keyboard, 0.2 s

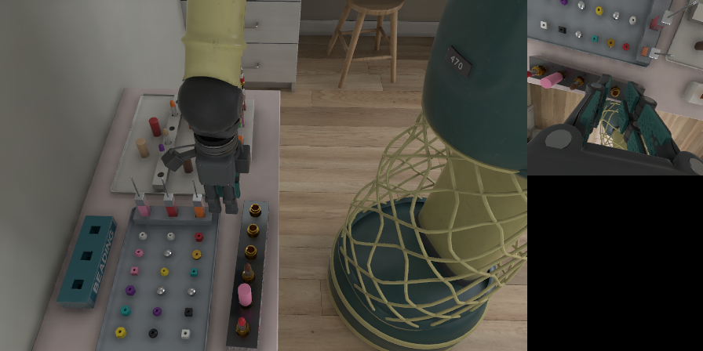R -73 617 425, 0 100 0, 8 0 100, 23. Camera 796, 0 79 61, 100 0 0

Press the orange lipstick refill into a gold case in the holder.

> a18 w43
